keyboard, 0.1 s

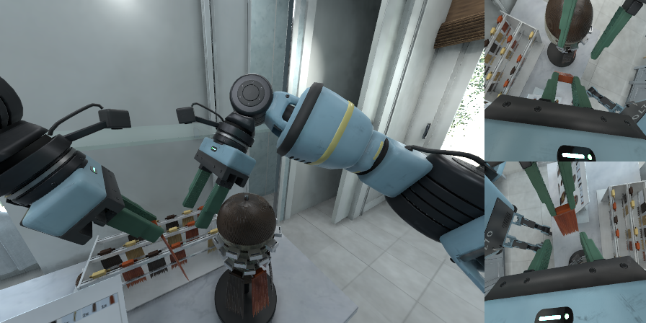R -78 173 233, -46 83 -33, -58 0 82, 55. L -141 174 196, 41 83 37, 66 0 -75, 27. Base. Camera 594, 0 34 94, 100 0 0

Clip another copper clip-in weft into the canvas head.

R> a3 f3 s2 q1 L> d4 f4 w1 e1 x12
